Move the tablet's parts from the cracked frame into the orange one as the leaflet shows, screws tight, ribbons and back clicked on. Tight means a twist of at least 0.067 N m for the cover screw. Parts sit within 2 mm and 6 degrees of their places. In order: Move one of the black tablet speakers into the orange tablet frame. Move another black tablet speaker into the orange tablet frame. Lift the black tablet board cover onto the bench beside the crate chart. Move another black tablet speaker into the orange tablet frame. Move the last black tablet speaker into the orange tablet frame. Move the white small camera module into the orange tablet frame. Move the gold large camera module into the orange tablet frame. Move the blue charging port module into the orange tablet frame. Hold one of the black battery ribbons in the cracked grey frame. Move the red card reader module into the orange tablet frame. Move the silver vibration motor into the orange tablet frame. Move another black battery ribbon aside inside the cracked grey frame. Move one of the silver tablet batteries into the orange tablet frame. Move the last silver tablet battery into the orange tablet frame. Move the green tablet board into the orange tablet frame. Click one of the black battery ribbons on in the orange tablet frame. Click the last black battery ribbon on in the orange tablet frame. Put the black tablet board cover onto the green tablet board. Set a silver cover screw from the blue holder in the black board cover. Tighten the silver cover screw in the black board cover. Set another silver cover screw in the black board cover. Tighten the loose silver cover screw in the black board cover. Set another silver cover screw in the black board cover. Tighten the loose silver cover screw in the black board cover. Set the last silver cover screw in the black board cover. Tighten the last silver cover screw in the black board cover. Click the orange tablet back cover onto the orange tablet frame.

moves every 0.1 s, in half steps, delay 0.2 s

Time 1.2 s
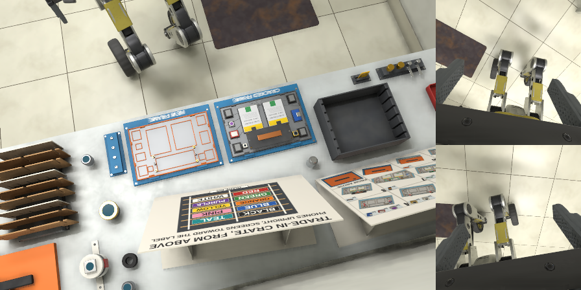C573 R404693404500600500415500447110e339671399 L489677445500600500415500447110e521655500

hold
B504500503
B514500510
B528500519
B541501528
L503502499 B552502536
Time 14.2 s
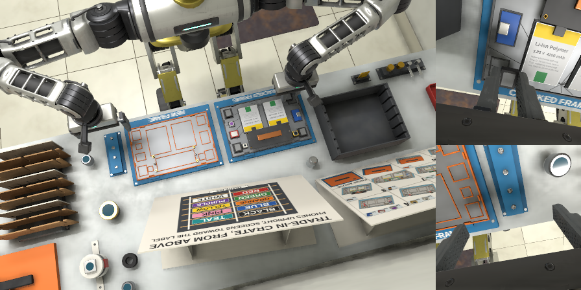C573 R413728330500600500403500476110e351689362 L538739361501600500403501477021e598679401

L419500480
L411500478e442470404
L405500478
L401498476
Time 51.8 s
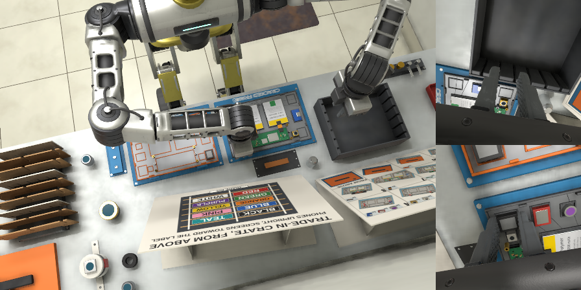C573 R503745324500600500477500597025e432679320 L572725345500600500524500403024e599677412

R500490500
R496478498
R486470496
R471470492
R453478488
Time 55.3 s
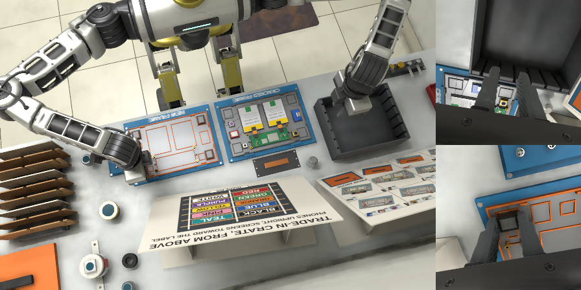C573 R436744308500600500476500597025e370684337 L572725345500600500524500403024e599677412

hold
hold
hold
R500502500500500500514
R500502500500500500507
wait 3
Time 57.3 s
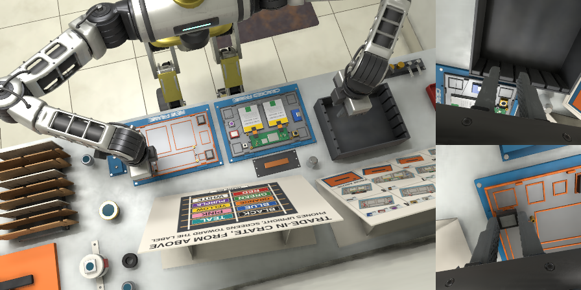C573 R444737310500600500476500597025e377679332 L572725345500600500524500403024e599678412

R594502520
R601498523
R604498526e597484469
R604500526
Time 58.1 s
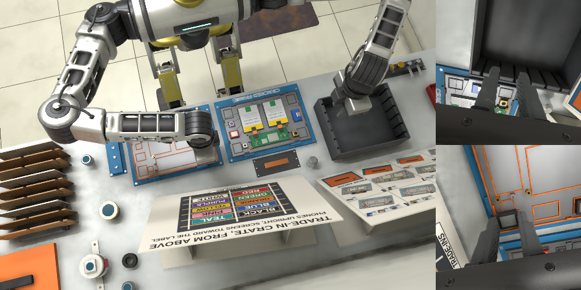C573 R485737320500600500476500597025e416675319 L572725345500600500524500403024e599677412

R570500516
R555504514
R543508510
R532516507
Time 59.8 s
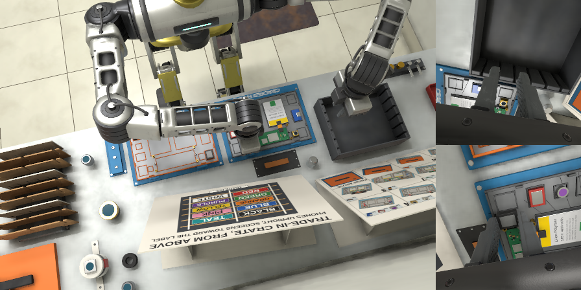C573 R506738325501600500476500597025e432676320 L572725345500600500524500403024e599677412

R419500481
R411500478
R406500476
R401498476
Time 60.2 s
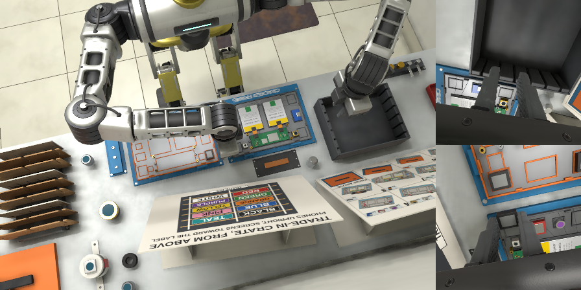C573 R487737320501600500476500597025e415675319 L572724345500600500524500403024e599677412

R399498477
R398500474e405504528
R398500474
R404500475
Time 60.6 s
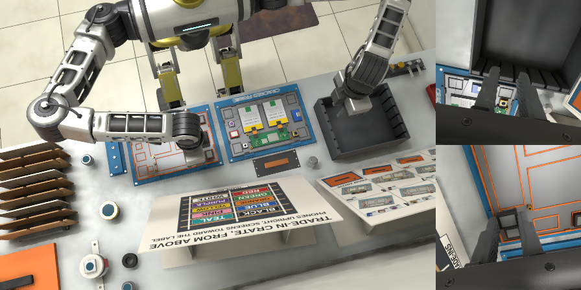C573 R468737316501600500476500597025e393676324 L572725345500600500524500403024e599677412

R411502478
R423502481
R432504485
R443510486
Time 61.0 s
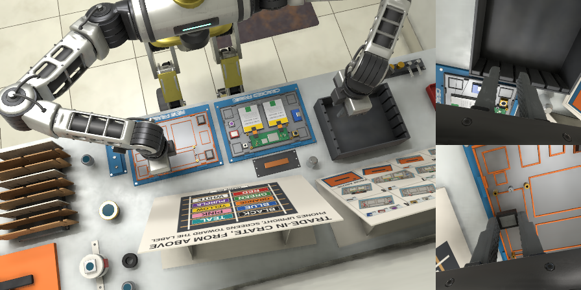C573 R448737311501600500476500597025e377679332 L572725345500600500524500403024e599677412

R451518487
R468520493
R486518496
R499514497
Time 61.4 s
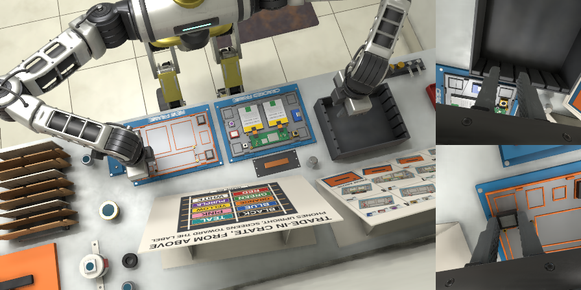C573 R436740308501600500476500597025e369683337 L572725345500600500524500403024e599677412

R501510498e503496497
hold
hold
hold
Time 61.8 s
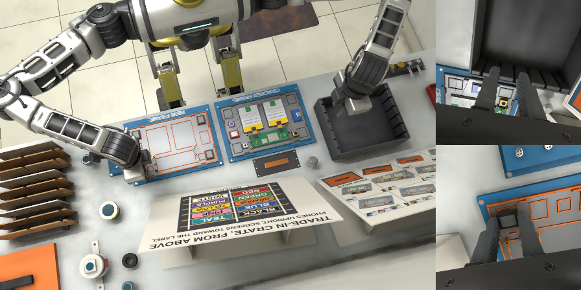C573 R436742308500600500476500597025e369682337 L572724345500600500524500403024e599677412

hold
R502502501
R502504501
R502506501
R502506501
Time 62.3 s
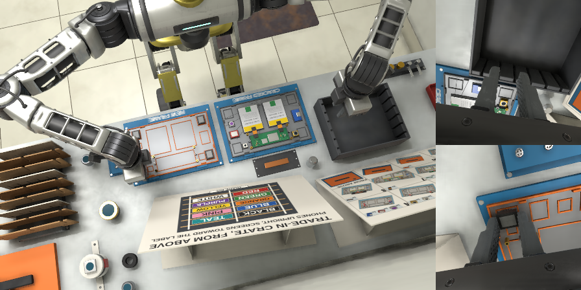C573 R436743308500600500476500597025e370683337 L572725345500600500524500403024e599677412

R500506500
R500504500
hold
hold
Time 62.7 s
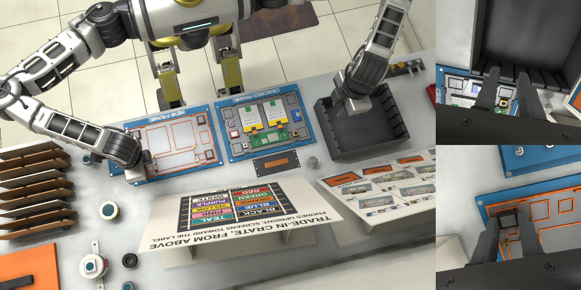C573 R436744308500600500476500597025e370683336 L572725345500600500524500403024e599677412

hold
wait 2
R500500500500500500514
R500500500500500500507
hold
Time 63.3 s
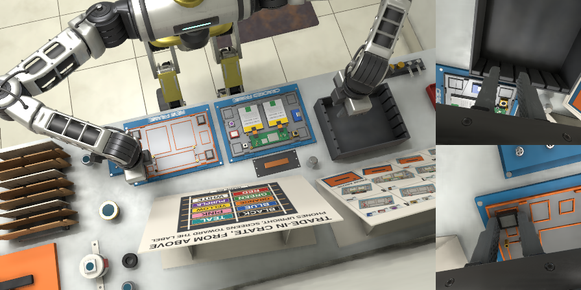C573 R436744308500600500476500597039e370683336 L572725345500600500524500403024e599677412

hold
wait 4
R500494500
R503486499
R510476502
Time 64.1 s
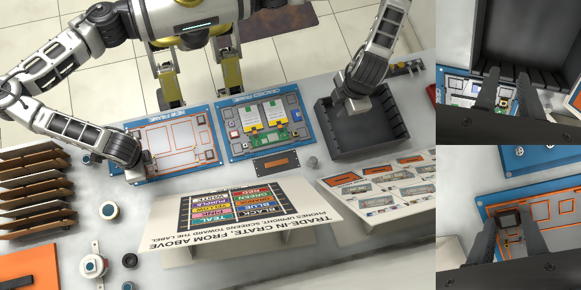C573 R436743308500600500476500597032e370683336 L572725345500600500524500403024e599677412

R522470505
R543474510
R563484515
R581492519e563480462
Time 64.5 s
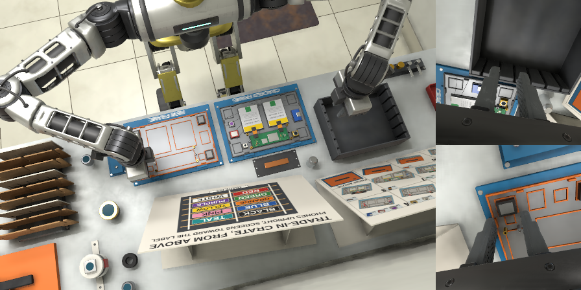C573 R441738309500600500476500597032e373680334 L572724345500600500524500403024e599677412

R591498521500500500488
R597498523
R601498525
R603500528
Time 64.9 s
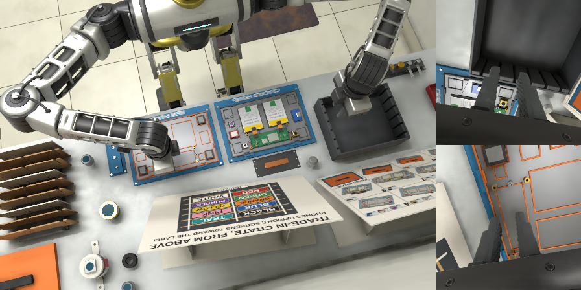C573 R462737314500600500476500597020e389677325 L572724345500600499524499403024e599677412

R607502530e601488475
R608500528
R607500525
R601502525
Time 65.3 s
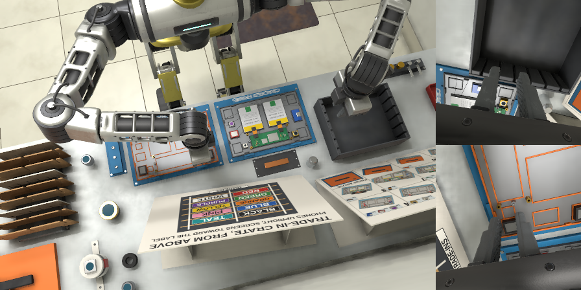C573 R483737319500600500476500597020e411675320 L572724345500600500524500403024e599677412

R589502522
R571502518
R555504514
R541512511
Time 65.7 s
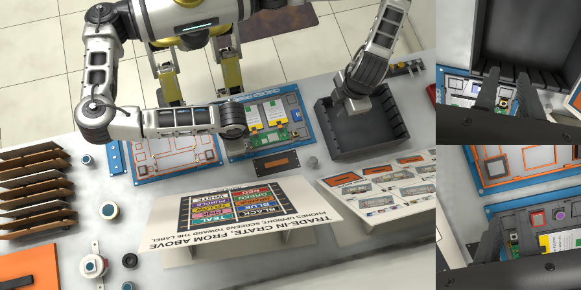C573 R502737324500600500476500597020e430675320 L572725345500600500524500403024e599677412

R529520508
R518522504
R511516500
R504508500
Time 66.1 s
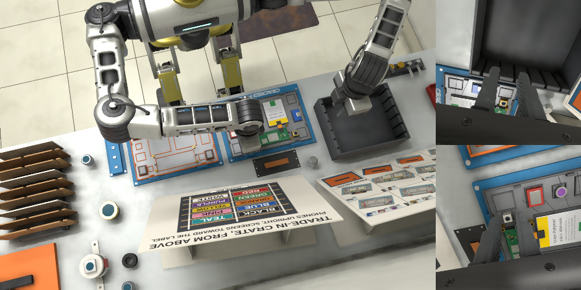C573 R509741326500600500476500597020e437677321 L572725345500600500524500403024e599677412

hold
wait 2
R499502497
R499504497
R499508497
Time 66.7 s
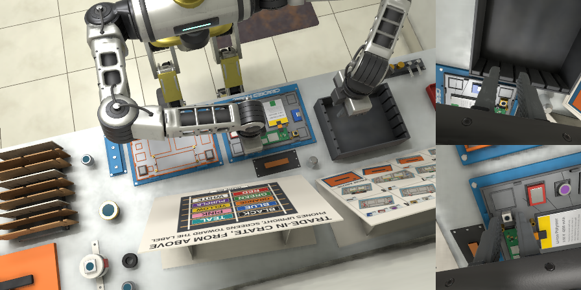C573 R509742326500600500476500597020e437678321 L572725345500600500524500403024e599677412

R499508497
R499508497
R500508500
R500506500
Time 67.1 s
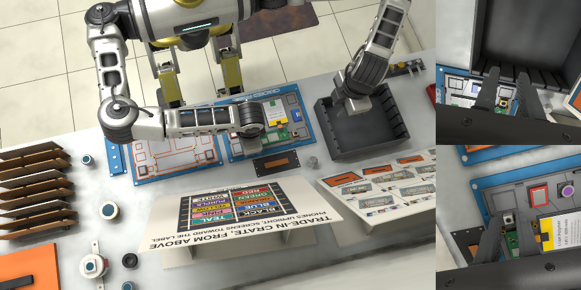C573 R509743325500600500476500597020e437679321 L572725345500600500524500403024e599677412

R500504500
R500502500
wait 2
R500502500500500500489
hold
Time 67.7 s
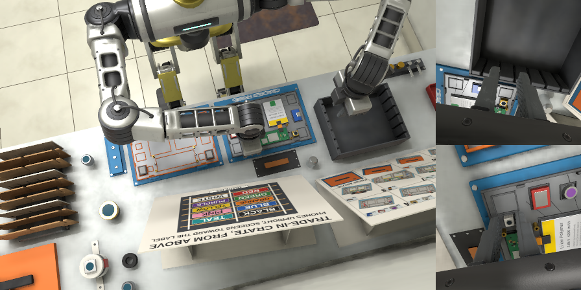C573 R509744325500600500476500597020e437679321 L572725345500600500524500403024e599677412

hold
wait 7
R500496500
R498490499
R494478499
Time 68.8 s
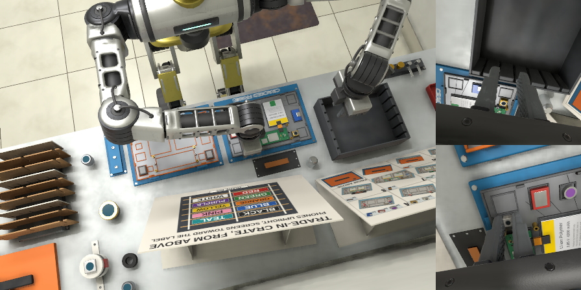C573 R509744325500600500476500597011e437679321 L572725345500600500524500403024e599677412

R486470496
R471470492
R455476489
R440488487e442486494
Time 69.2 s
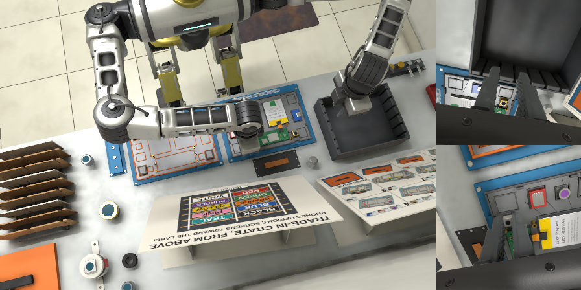C573 R504738324500600500476500597011e434676320 L572725345500600500524500403024e599677412

R431496483
R420502478
R412502476
R407502474
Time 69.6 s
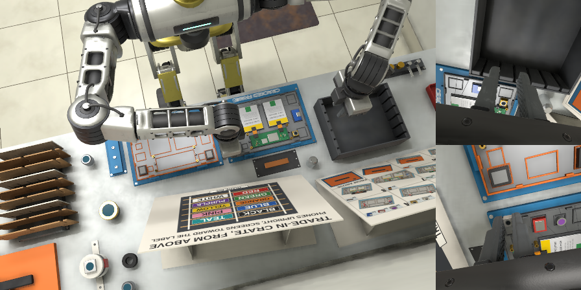C573 R491737321501600500476501597011e419675319 L572725345500600500524500403024e599677412

R402500474
R400500473
R401500476e409504528
R405500478
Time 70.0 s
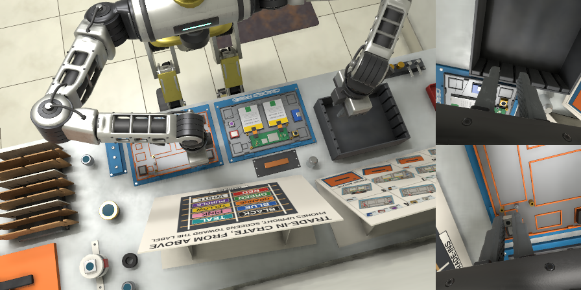C573 R470737315501600500476501597011e398676322 L572725345500600500524500403024e599677412

R412500481
R422500483
R435500484
R446506485
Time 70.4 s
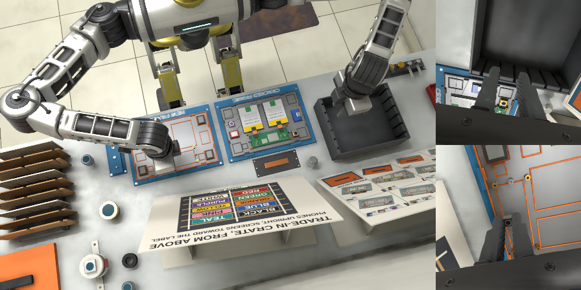C573 R451737311501600500476500597011e381678329 L572725345500600500524500403024e599677412

R453514488
R470518493
R488518497
R498514499
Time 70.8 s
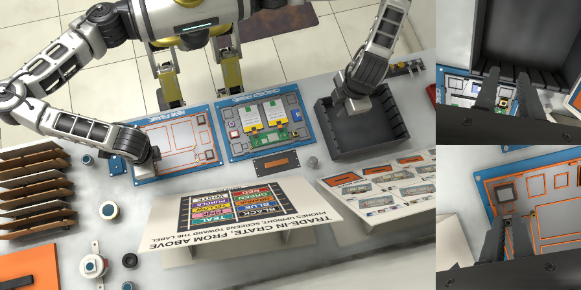C573 R441739309501600500476500597011e374681334 L572724345500600500524500403024e599677412

R500510500
hold
hold
hold
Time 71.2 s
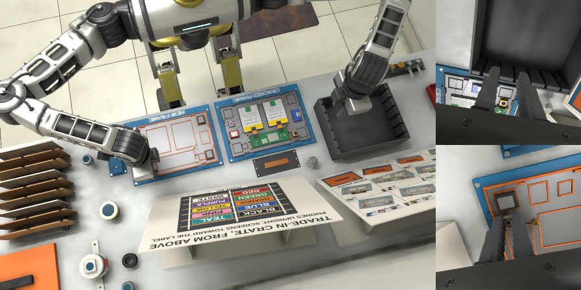C573 R441742308500600500476500597011e373682334 L572725345500600500524500403024e599677412

R500502500
R498504499
R497506501
R497506503
R498506504
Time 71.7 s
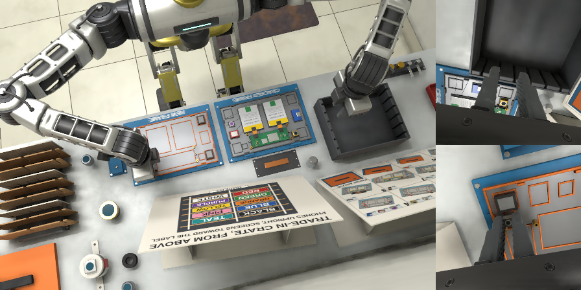C573 R441742308500600500476500597011e373682334 L572725345500600500524500403024e599677412

R497504501
hold
hold
hold
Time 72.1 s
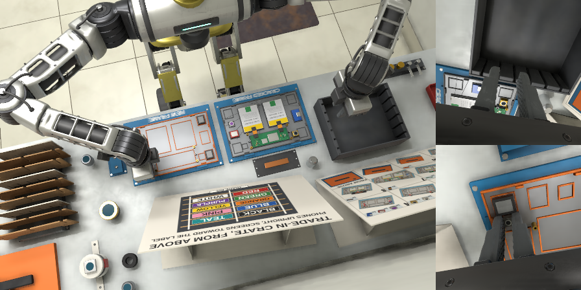C573 R440743309500600500476500597011e373683334 L572725345500600500524500403024e599677412

R502500501
hold
hold
hold
hold
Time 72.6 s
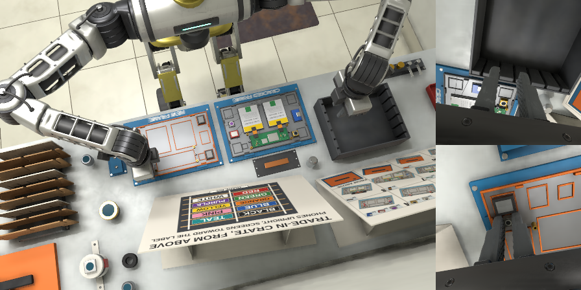C573 R441743309500600500476500597011e373683334 L572725345500600500524500403024e599677412

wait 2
R502502501
R503502499
R503502499
R502504501
R500504500
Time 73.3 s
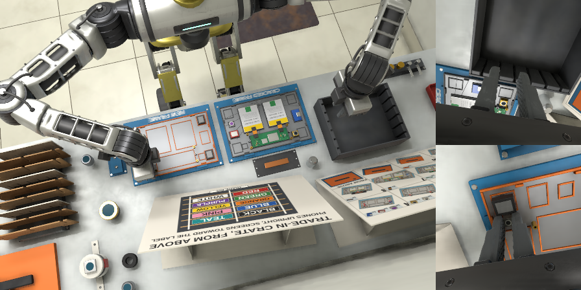C573 R441743309500600500476500597011e373683334 L572725345500600500524500403024e599677412

R500506500
hold
hold
hold
